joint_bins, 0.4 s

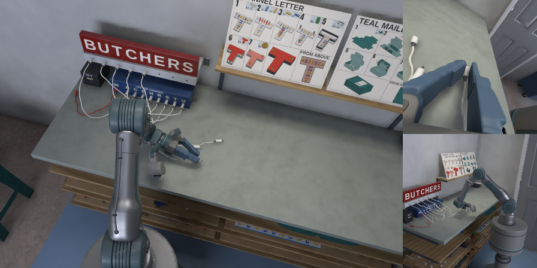R joints -7 45 112 115 -77 146, 482 -168 52, -19 -91 -36, -97 13 18, 10. Torso joints 104. Base. Camera -221 -194 1255, 57 1 -82, 12 -99 7

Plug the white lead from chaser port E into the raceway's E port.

101 99 140 90 145 103 0 128 128 128 128
